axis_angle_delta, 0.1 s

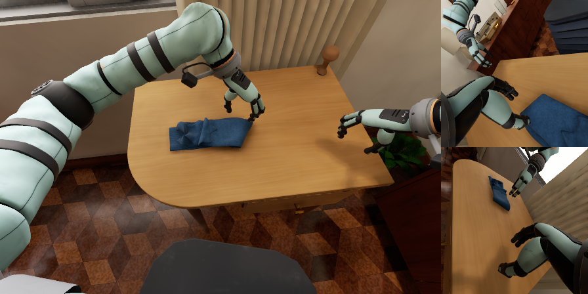R 434 -242 255, -1 0 -100, 62 78 -1, 47, tips 13 10 104, 18 69 105, 4 69 105. L 486 17 250, 2 8 -100, 25 97 8, 44, tips 13 -11 105, 18 -68 106, 3 -68 105. Base. Camera 163 9 649, 48 9 -87, 14 -99 -3

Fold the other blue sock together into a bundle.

right position: 0.0 0.0 0.0; thumb: 0.0 0.0 0.0; index: 0.0 0.1 0.0; middle: 0.0 0.0 0.0
left position: 0.0 -0.5 0.1; rotation: 0.68 -0.42 -0.61 1.1; gripper: 4.5; thumb: 0.0 0.1 0.0; index: 0.0 -0.1 0.0; middle: 0.1 0.0 0.0
base: 0.0 0.0 0.0
